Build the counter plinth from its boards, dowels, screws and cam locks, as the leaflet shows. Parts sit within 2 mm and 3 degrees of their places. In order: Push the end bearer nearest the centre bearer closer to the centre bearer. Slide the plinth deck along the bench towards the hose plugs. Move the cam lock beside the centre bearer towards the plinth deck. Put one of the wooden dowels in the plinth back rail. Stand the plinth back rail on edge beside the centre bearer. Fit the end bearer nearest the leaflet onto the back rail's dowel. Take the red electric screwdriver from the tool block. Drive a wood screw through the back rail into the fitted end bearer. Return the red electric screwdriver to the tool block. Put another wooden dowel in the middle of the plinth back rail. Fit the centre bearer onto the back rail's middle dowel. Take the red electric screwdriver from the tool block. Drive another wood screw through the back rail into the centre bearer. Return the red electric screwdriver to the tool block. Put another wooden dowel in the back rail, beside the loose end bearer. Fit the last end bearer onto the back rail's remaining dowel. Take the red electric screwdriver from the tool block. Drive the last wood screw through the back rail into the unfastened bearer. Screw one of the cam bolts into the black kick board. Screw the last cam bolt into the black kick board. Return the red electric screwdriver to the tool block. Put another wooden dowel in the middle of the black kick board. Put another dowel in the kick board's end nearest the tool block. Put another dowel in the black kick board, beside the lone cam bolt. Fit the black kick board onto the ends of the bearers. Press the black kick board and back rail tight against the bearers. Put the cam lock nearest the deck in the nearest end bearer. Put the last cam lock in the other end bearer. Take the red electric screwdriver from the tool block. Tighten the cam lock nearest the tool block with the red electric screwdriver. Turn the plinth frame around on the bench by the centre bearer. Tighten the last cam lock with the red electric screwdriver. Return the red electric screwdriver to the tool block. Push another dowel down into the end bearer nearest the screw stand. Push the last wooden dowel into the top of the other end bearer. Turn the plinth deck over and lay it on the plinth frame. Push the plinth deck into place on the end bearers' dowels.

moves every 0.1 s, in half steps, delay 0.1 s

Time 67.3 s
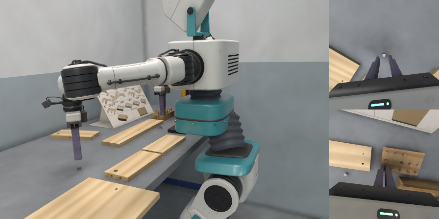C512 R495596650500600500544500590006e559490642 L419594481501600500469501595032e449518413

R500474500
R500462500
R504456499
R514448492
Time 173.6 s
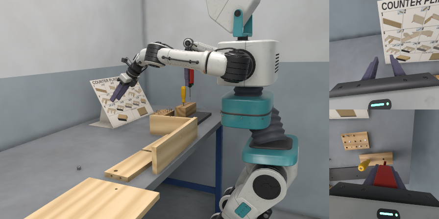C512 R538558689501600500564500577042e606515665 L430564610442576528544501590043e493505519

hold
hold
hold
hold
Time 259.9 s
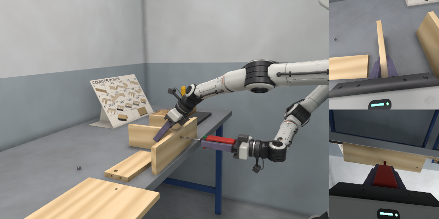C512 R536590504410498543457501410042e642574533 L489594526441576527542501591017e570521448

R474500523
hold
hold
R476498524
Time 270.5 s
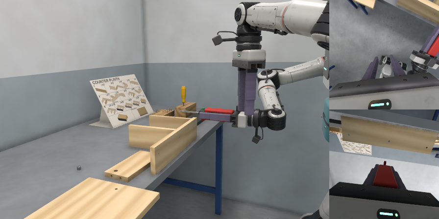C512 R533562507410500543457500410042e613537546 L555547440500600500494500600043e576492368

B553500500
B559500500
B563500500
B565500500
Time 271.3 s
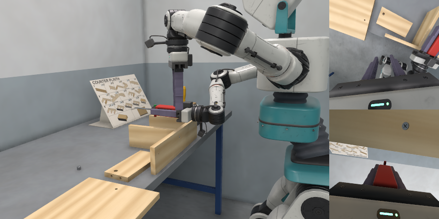C512 R484563531410500543457500410042e566537569 L507547464500600500494500600043e529492391

B559500500
B555500500
B548500500
B540500500
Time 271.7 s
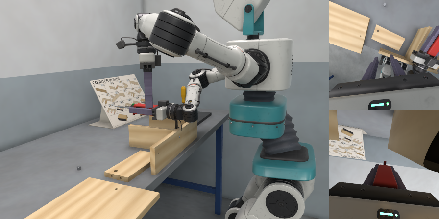C512 R458563544410500543457500410042e537537583 L481547477500600500494500600043e500492405

B532500500
B523500500
B513500500
hold
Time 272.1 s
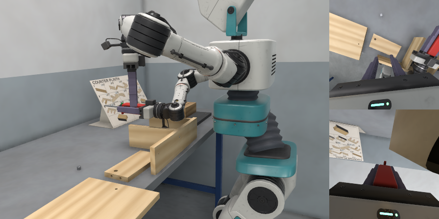C512 R449563548410500543457500410042e529537587 L472547481500600500494500600043e492492409

hold
hold
hold
hold
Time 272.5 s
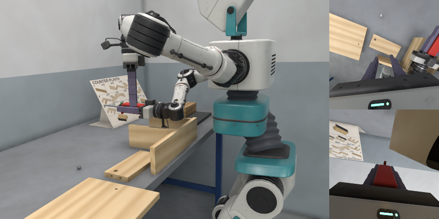C512 R449562548410500543457500410042e528537587 L472547481500600500494500600043e491492410

hold
R491464517480488511500
R481430535462474524500
R480414545455468528500
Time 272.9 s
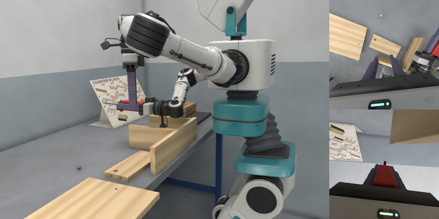C512 R448558550407498538463489408042e528536591 L472547481500600500494500600043e491492409

R484414544453468527500
R486416542455468522500e556466594
R490420544456466515500e565462588
R496426547460468508500e575462587
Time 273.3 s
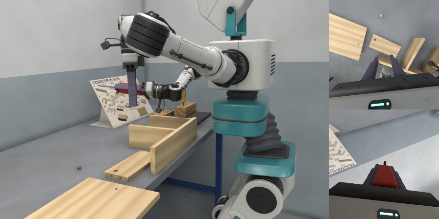C512 R444537561401490513494448415042e543526618 L472547481500600500494500600043e491492409

R500432548463470503500e579466577
R503440548465470498500e580472564
R505444551463470494500e586472558
R512450564459472484500e593460554
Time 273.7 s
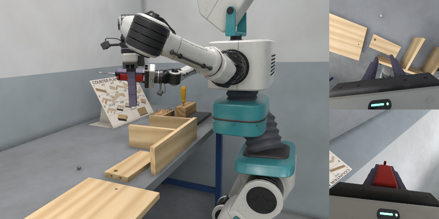C512 R444525571401491495510429430042e556521630 L472547481500600500494500600043e491492410

R518454575458472474500e599448546 Le500500500
R524464578461478472500e590438531
R527476575465484470500e579422517
R527490567470492467500
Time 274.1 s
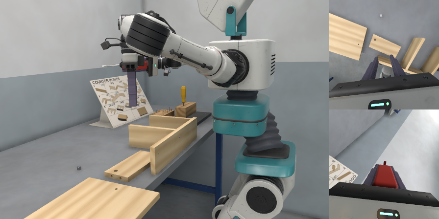C512 R448517587403505477505410457042e576511640 L472547481500600500494500600043e491492409

R527496564475498469500
R527502561477502469500
R525504562479504470500
R521500555485506476500
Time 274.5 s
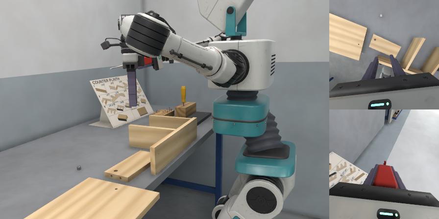C512 R455517603407524472481404478042e589483636 L472547481500600500494500600043e491492410

R517500540490508482500e510440470
R514504528493506484500e510476487
R513506527493506487500e510496499
R513506527490506487500e510502501
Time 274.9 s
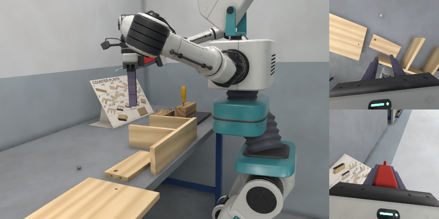C512 R458518610409533474470406484042e591476633 L472547481500600500494500600043e491492410

R513506524490506487500e510500501
R518508535489508483500e513500501
R531514554485514476500e518504504
R541522569480520469500e521506504
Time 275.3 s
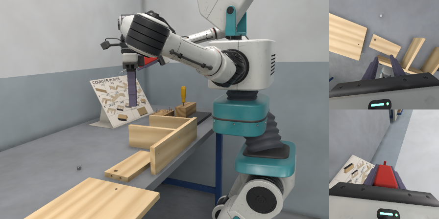C512 R461520617412541476459409494042e594477633 L472547481500600500494500600043e491492410

R549528581478528463500e520506503
R556534588476534459500e517504503
R562534591475540460500e514504503
R565536588475542460500e511506503
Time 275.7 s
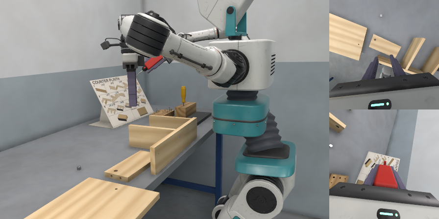C512 R473526636422561485437425521042e599479634 L472547481500600500494500600043e491492410

R568538582476544462500e507508504
R570538579476546465500e504508504
R572538575479548467500e504514507
R573538571479550467500e501520510
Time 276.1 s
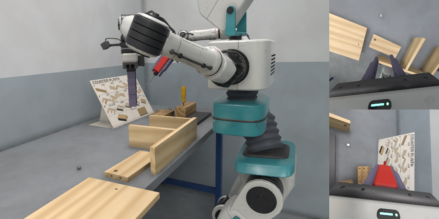C512 R488535655439579496433451555042e601481636 L472547481500600500494500600043e491492409

R573536568480552469500e497524511
R573536563482552470500e497526511
R576536557483552472500e497528511
R576536554483552472500e493526510
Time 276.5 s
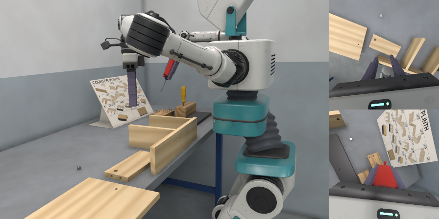C512 R504543670459591504452474584042e601486638 L472547481500600500494500600043e491492409

R578534550485554473500e493528510
R576532546486554474500e493530510
R576532540486554474500e491530508
R576532537486554474500e489524506
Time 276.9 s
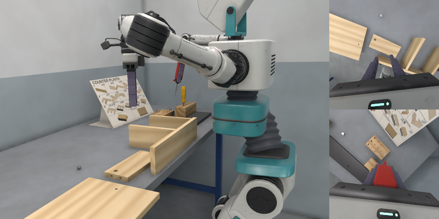C512 R523552682483598505492493599042e600494641 L472547481500600500494500600043e491492410

R576530537489556474500
R572526533490552476500
R545516520493534484500
R517504506
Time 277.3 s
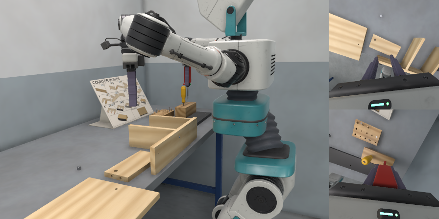C512 R538558689500600500527500596042e596496641 L472547481500600500494500600043e491492410

R503498500
hold
hold
R499498499
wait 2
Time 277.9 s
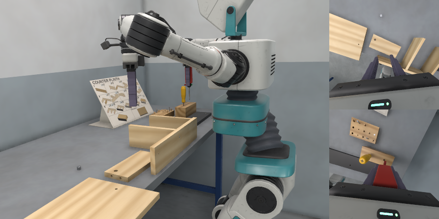C512 R538558689500600500528500596042e596496641 L472547481500600500494500600043e491492410

hold
R493512501
R487526504499500501500
R490524504
R496514501
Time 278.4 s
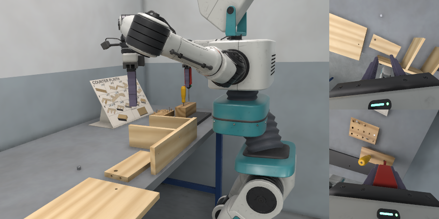C512 R537561689500600500528500596042e595497642 L472547481500600500494500600043e491492410

hold
hold
hold
hold
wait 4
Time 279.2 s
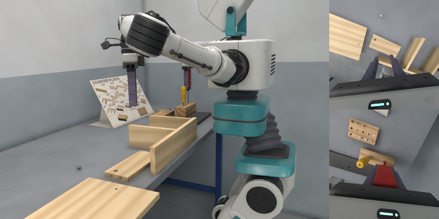C512 R536563690500600500528500596042e594498642 L472547481500600500494500600043e491492410

R500500500
R500506500
R500508500
R500508500
R501506499
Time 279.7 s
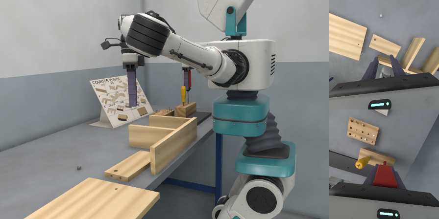C512 R536565690500600500528500596042e594499642 L472547481500600500494500600043e491492410

R501506499
hold
hold
hold
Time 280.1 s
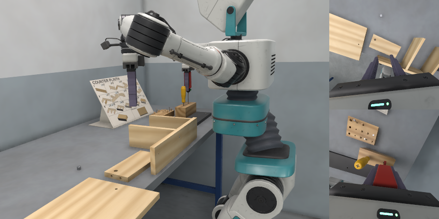C512 R536567690500600500528500596042e595499642 L472547481500600500494500600043e491492410

R500520500
R500542500
R500552500
R500548500
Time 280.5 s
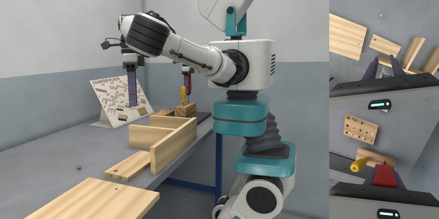C512 R536574690500600500528500596042e595502643 L472547481500600500494500600043e491492410

R500536500
R499524499500500500524
R499510499
hold
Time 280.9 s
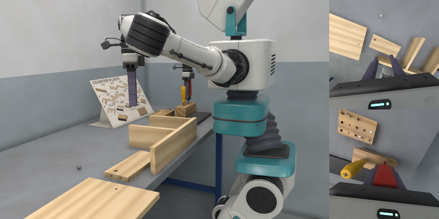C512 R536580690500600500528500596042e595504643 L472547481500600500494500600043e491492410

hold
R501502501
hold
hold
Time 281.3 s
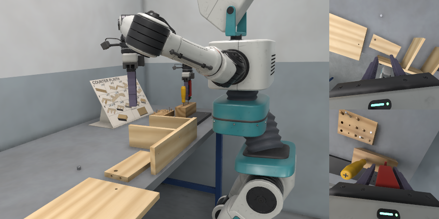C512 R536580690500600500528500596066e595504643 L472547481500600500494500600043e491492410

R500500500
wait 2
R500464500
R500430500
R500416500
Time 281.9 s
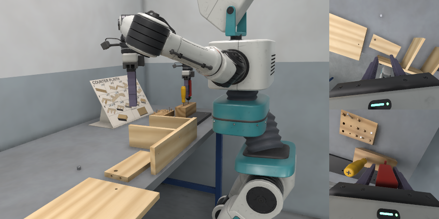C512 R536573690500600500528500596066e595502643 L472547481500600500494500600043e491492410

R500416500e494468491
R499418499e490464490
R499418499
R497420497501498499500
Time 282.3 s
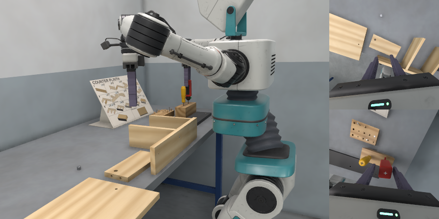C512 R536557690500600500528500596066e594496641 L472547481500600500494500600043e491492410

R490426493503492494460
R466454477510476484460
R441484460518458473460
R429500452521450468500
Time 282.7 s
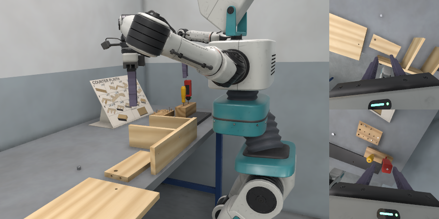C512 R531544686507600506515493599066e588490639 L472547481500600500494500600043e491492410

R429506452521448468460
R431512456521448470500
R434520459521448470500
R438532463521450468500
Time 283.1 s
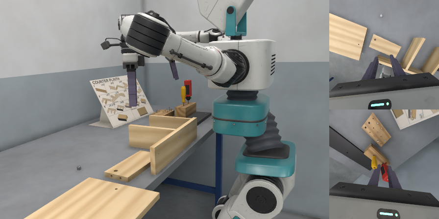C512 R516546676524593529472478593026e573486633 L472547481500600500494500600043e491492410

R441544466521450468500
R445554470521448470500
R448562473521448470500e449530480
R449568474521450470500e448538479
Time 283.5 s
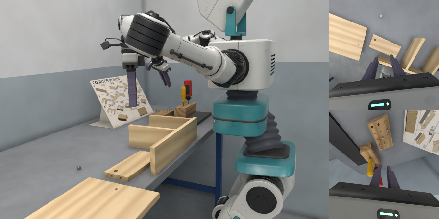C512 R503556668529579555433476570020e559488626 L472547481500600500494500600043e491492410

R446572474520450469500e451548479
R445570473520448469500e451556479
R444570471521448470500e455560477
R444570471521448470500e459564476
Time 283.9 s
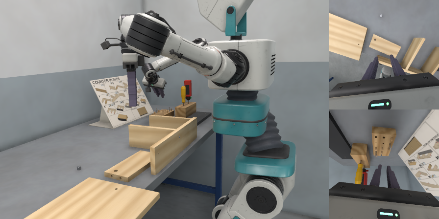C512 R491571662520562576407487535020e547499621 L472547481500600500494500600043e491492410

R449566472520452472500e466564477
R469540483511470483500
R489512494504490496500
hold
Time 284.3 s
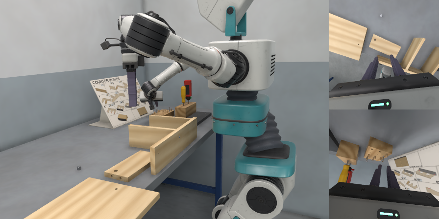C512 R483583657507550586400500507020e541511617 L472547481500600500494500600043e491492410

hold
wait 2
R501500501
hold
R500500503
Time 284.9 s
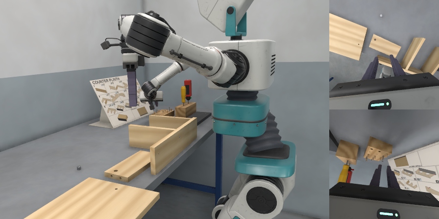C512 R483583657506550586400500508020e541511617 L472547481500600500494500600043e491492410

hold
hold
hold
R499518499
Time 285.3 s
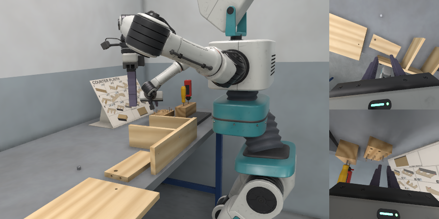C512 R483583658506550586400500508020e541511617 L472547481500600500494500600043e491492410

R497534497500498500500e496530499
R497536497e499534501
R497528500e499530499
R497522500
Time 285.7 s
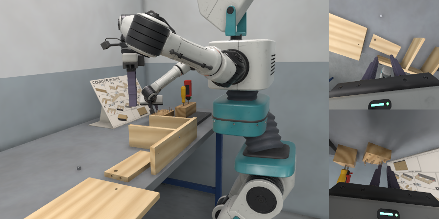C512 R482589657506550587400500507020e540515616 L472547481500600500494500600043e491492410

R499518499
R500516500
R501516499
R500510500
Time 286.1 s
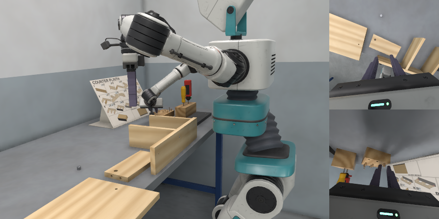C512 R482593657506550587400500507020e540519616 L472547481500600500494500600043e491492409

hold
hold
R500500500500500500480
hold
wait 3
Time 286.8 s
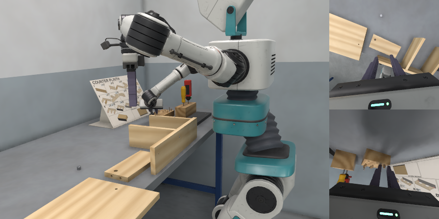C512 R482594657506550587400500507007e539520615 L472547481500600500494500600043e491492409

hold
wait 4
R500486500 L511510517500516500492
R500472500 L524520535500530500500
R500460500 L528524543500536500500
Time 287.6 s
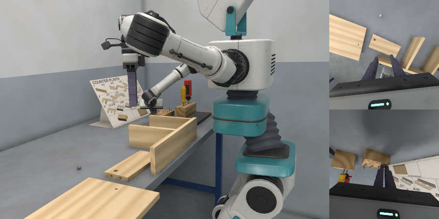C512 R482593657506550587400500507006e540519616 L473547482500600500498500600043e490492410

R501452499499500499500 L527522541500536500500
R500440489493500499500 L528524540500536500500
R500432477487500496500 L528524543501536499500
R500426463479500493500 L528524543501538499500e483490537
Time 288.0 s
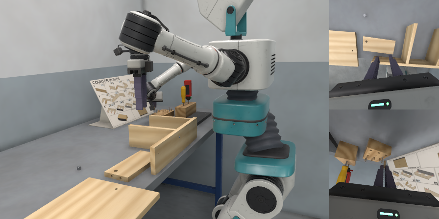C512 R482582656505552585400500506006e542512618 L479553492500600499526501597035e486490417

R497426446472500491500 L528524543500540500500e483488540
R496438425465500490500 L531526545501542501500e480494545
R495458407463498489500 L532528550503542500500e479498549
R495482395463494489500 L532528550501542499500e480496554
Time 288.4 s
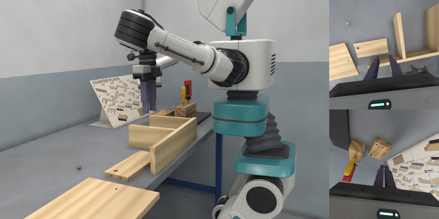C512 R481566644509568573400508505006e544501619 L485558501500600499554501584035e481488427

R495500390463494489500 L531526548500542500500
R495506387462492490500 L528522543500538500500
R493508385462490490500 L524520535501532499500
R493506385460490491500 L515512521501518499500
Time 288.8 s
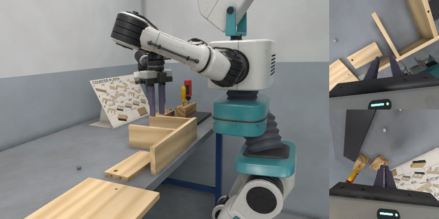C512 R480565620512585552401516496006e541499615 L492564512500600499577501564035e477488439

R493506385459490490500 L504504507
R495504387459488490500
R493504385460486491500
R493502385459484493500
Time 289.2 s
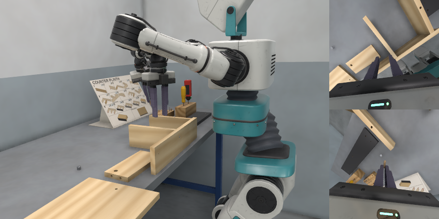C512 R479566595516595526404521482006e537502610 L494566515500600500582500557035e476488443

R495502384458484494500
R495500384458484494500
R496500385456482493500
R495498384455482494500
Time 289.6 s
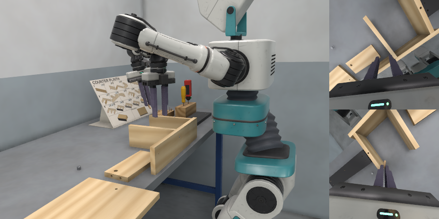C512 R478566566521598493409517462006e531508602 L494566515500600500582500557035e476488442

R493498385456482496500
R496498385456482498500
R496496394458482497500
R497496435473490498500
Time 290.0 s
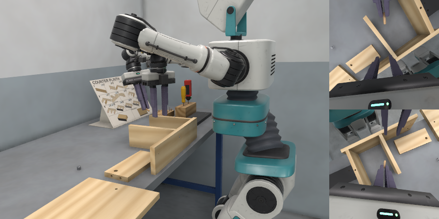C512 R478565543526591468415506447006e528513596 L494566515500600500582500557035e476488442

R499500479
hold
R500500503500500500500
hold
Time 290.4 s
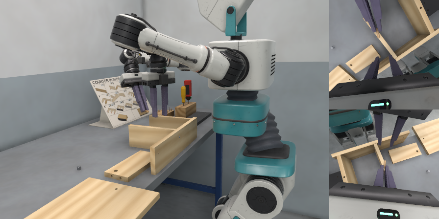C512 R477565535528587459418500443006e526515593 L494566515500600500582500557035e476488442

B500500501
B500500508
B500500521
B500500535
